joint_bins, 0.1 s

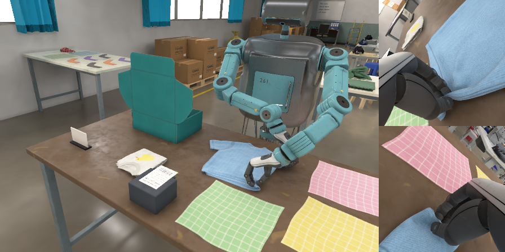R joints 67 -7 -87 69 59 -48 2, 424 193 822, 0 1 -100, 25 97 1, 0, tips 16 42 122, 21 57 124, 4 56 124. L joints 67 16 -57 38 91 -60 -76, 628 133 815, 11 -4 -99, -21 98 -6, 0, tips 16 -41 122, 21 -56 124, 4 -56 124. Torso joints 301. Base. Camera 1418 345 1395, -76 -50 -42, -56 83 3

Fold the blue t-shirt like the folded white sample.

131 133 131 137 130 125 128 1 128 128 128 128 128 128 128 128 128 129 128 128 130 127 127 130 0 128 130 129 128 127 129 128 128 128 128 128 128 128
